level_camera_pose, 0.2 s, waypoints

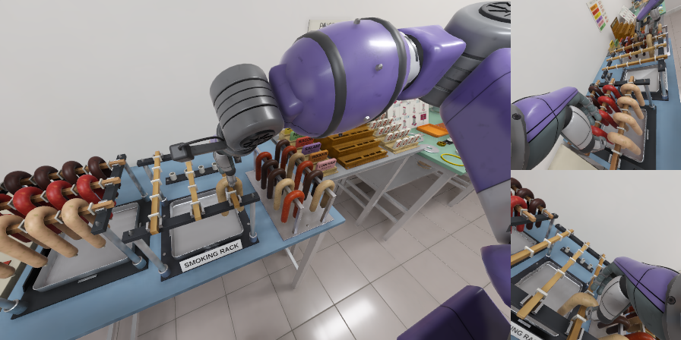R -63 261 292, 1 100 7, -39 -6 92, 30, tips 14 24 124, 23 70 125, 6 70 125, -10 41 62. L -529 194 154, 0 100 0, -39 0 -92, 30, tips 15 -24 125, 24 -69 125, 6 -69 125, -10 -40 66. Base. Camera 1312, 0 65 76, 100 0 0
R484565323501600507461494592030t500500500i500500500m500500500r500500500 L368549288500600500461500408030t500500500i500500500m500500500r500500500 B500500500

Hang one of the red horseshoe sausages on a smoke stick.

R487560328501600504463496593031m500499500r500499502 Li500501500
